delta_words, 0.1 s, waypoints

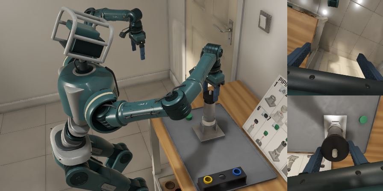R 224 801 1100, -1 100 -1, -50 0 87, 58. L -92 781 1500, 0 100 0, -40 0 92, 110. Base. Camera 1805, -5 58 81, 100 8 0

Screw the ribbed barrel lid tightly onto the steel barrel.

R down 16 cw 1 close 6 L right 0 B500500500
